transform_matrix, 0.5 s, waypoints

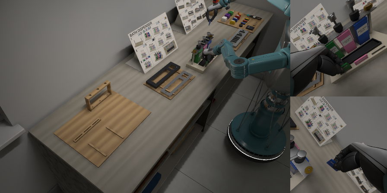R 620 -213 244, 0 0 -100, 100 0 0, 0, tips 15 40 125, 24 55 126, 7 55 126. L 541 54 72, -4 -14 -99, -98 18 1, 0, tips 15 -38 125, 25 -53 126, 7 -54 125. Base. Camera 377 1516 1139, 28 -64 -72, -91 -41 1
right matrix: 0.004 1.000 0.003 0.620 1.000 -0.004 -0.001 -0.213 -0.001 0.003 -1.000 0.244; gripper: 0.000; thumb: 0.015 0.040 0.125; index: 0.024 0.055 0.126; middle: 0.007 0.055 0.126
left matrix: -0.175 -0.984 -0.038 0.541 -0.975 0.179 -0.135 0.054 0.140 0.014 -0.990 0.072; gripper: 0.000; thumb: 0.015 -0.038 0.125; index: 0.025 -0.053 0.126; middle: 0.007 -0.054 0.125
base: 0.000 0.000 0.000

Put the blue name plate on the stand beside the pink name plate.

right thumb: 0.016 0.046 0.123; index: 0.023 0.052 0.124; middle: 0.006 0.051 0.124
left matrix: -0.175 -0.984 -0.045 0.541 -0.977 0.179 -0.119 0.056 0.125 0.023 -0.992 0.062; thumb: 0.016 -0.045 0.123; index: 0.024 -0.050 0.124; middle: 0.006 -0.051 0.123
